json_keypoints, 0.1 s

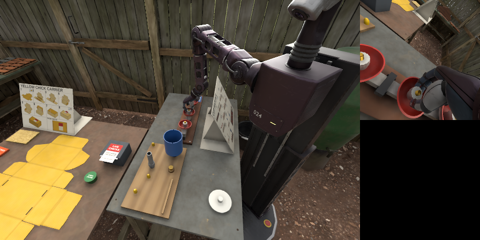R 107 -494 100, -8 11 -99, 59 -80 -14, 21, tips 13 22 105, 20 57 106, 5 54 106, -9 35 47, -18 35 43. Base. Camera 603 221 758, -39 -65 -65, -85 53 -3
{"arm": {"points": [116.7, -507.8, 218.5, 95.0, -477.8, 102.5, 119.2, -510.8, 96.8], "thumb": [12.8, 21.7, 104.9], "index": [19.8, 57.0, 105.7], "middle": [4.9, 54.3, 105.8], "ring": [-8.7, 35.2, 46.8], "little": [-18.4, 34.9, 42.5]}, "base": [0.0, 0.0, 0.000]}

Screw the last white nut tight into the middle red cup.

{"arm": {"points": [121.5, -504.8, 218.0, 88.4, -479.6, 102.8, 127.7, -509.6, 95.7], "thumb": [12.9, 16.2, 104.8], "index": [19.8, 62.5, 105.7], "middle": [4.9, 60.9, 105.8], "ring": [-8.4, 35.0, 47.0], "little": [-18.0, 34.9, 42.9]}}
